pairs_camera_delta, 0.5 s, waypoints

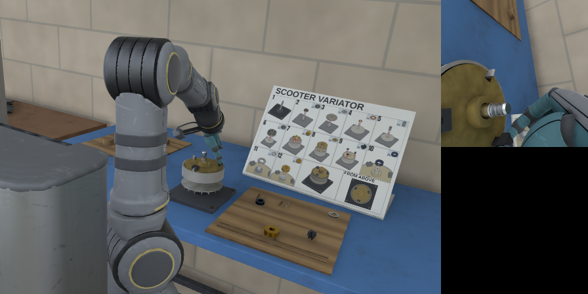R -2 30 978, 31 89 33, -7 -33 94, 4, tips 13 28 104, 13 51 105, 6 37 53. Base. Camera 456, 9 -94 -32

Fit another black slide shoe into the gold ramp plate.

position x=+2 y=+2 z=+0 rotation rx=+0.3 ry=-0.2 rz=+0.6 grip=-4 thumb thumb_x=+1 thumb_y=+13 thumb_z=-4 index index_x=+2 index_y=-12 index_z=-4 middle middle_x=+0 middle_y=+0 middle_z=+0 | base forward=+0 left=+0 turn_left=+0.0
